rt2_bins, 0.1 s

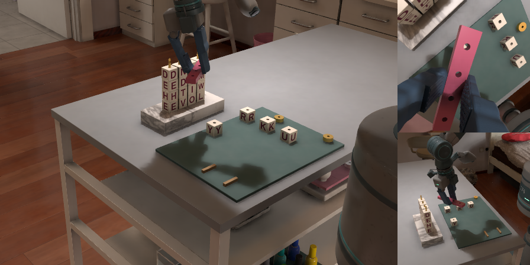R 600 76 191, -19 -15 -97, -74 -63 24, 23. Base. Camera -387 827 679, 70 -53 -47, -59 -81 2

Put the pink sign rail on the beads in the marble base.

0 144 122 132 128 128 105 206 128 128 128
